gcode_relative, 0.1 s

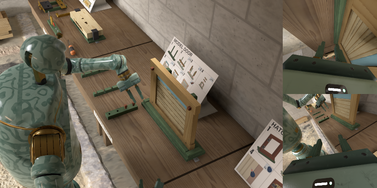R 387 -295 244, 15 93 -34, 99 -16 -1, 54. L 463 256 168, 38 -53 -76, 89 -2 45, 32. Base. Camera 187 -1024 1323, 17 74 -65, 98 -22 0

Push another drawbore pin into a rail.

T2 G91 G1 X-7.5 Y16.7 Z-10.0 A-4.2 B4.6 C2.3 S31.7
